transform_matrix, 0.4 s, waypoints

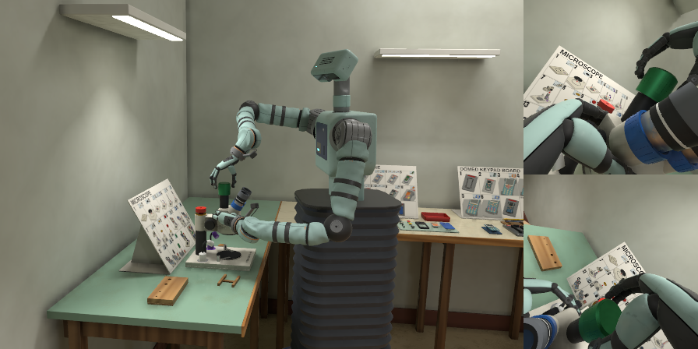R 452 29 298, 0 1 -100, 99 15 0, 55, tips 8 6 104, 21 72 105, 6 74 105. L 438 55 191, -10 -99 -13, -99 12 -11, 72, tips 11 4 105, 19 -82 106, 4 -79 107. Base. Camera 461 1665 631, -9 -98 -17, -100 9 2
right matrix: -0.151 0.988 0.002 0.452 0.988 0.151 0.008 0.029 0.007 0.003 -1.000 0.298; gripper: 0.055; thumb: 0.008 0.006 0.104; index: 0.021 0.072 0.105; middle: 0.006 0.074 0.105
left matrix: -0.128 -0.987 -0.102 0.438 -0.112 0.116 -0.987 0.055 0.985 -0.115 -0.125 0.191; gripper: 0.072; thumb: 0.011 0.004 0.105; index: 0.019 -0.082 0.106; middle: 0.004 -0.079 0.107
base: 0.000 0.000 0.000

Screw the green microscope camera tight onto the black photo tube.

right matrix: -0.151 0.989 0.002 0.452 0.989 0.151 0.007 0.029 0.007 0.003 -1.000 0.304; gripper: 0.056; thumb: 0.012 0.005 0.105; index: 0.020 0.074 0.105; middle: 0.005 0.074 0.105
left matrix: -0.128 -0.987 -0.097 0.438 -0.113 0.112 -0.987 0.055 0.985 -0.116 -0.126 0.191; gripper: 0.057; thumb: 0.013 -0.026 0.107; index: 0.019 -0.071 0.108; middle: 0.005 -0.059 0.105
